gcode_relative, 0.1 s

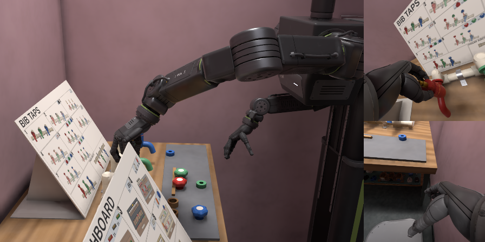R 207 -198 -25, -3 54 -84, 84 -44 -31, 81, tips 13 -10 103, 18 89 104, 3 90 105, -11 90 102, -24 88 86. L 612 170 141, 0 0 -100, -95 -31 0, 24, tips 13 -20 105, 20 -57 105, 5 -57 105, -8 -33 50, -18 -33 45. Camera 573 1100 570, -11 -94 -33, -99 10 3

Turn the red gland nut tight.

T2 G91 G1 X0.0 Y0.0 Z0.0 A0.0 B0.0 C-5.6 S9.5
T2 M100 (index) 0.1 1.0 -0.1
T2 M100 (ring) 0.1 -0.4 -1.4
T2 M100 (little) -0.3 -0.6 -0.9
